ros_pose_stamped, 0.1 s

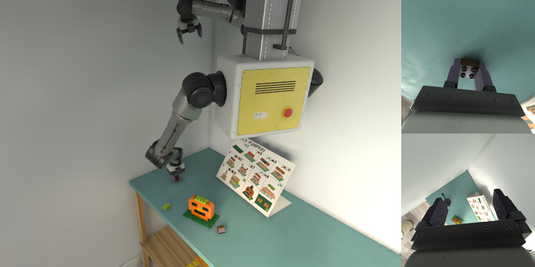R 548 118 806, 45 -27 -85, -2 -95 30, 94. L 428 240 18, 0 0 -100, 17 -99 0, 31. Base. Camera -818 513 947, 85 -29 -44, -31 -95 2
right_pose: {position: {x: 0.5481, y: 0.1181, z: 0.8061}, orientation: {x: 0.961, y: 0.026, z: 0.231, w: 0.149}}
right_gripper: {position: 0.0940}
left_pose: {position: {x: 0.4284, y: 0.2400, z: 0.0175}, orientation: {x: -0.996, y: -0.085, z: -0.001, w: 0.000}}
left_gripper: {position: 0.0311}
base: {forward: 0.0000, left: 0.0000, turn_left: 0.000}

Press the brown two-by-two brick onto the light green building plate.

left_pose: {position: {x: 0.4283, y: 0.2401, z: 0.0175}, orientation: {x: -0.996, y: -0.086, z: -0.001, w: 0.001}}
left_gripper: {position: 0.0004}
base: {forward: -0.0001, left: -0.0001, turn_left: 0.000}
